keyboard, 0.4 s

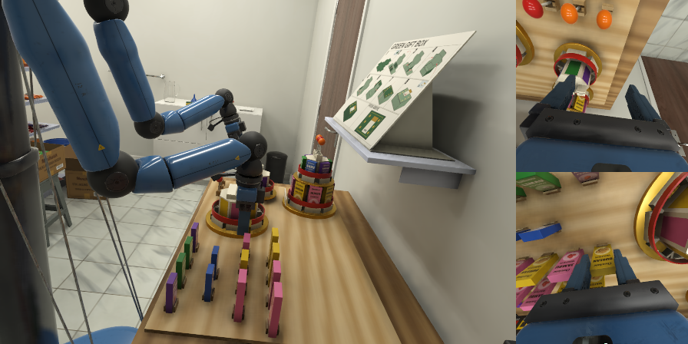R 7 423 764, 0 100 0, 2 0 100, 43. L -27 357 1268, 41 91 -3, 8 0 100, 92. Base. Camera 523, 4 33 94, 99 -11 0

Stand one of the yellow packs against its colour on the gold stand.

R> r3 x3 L> a1 w1
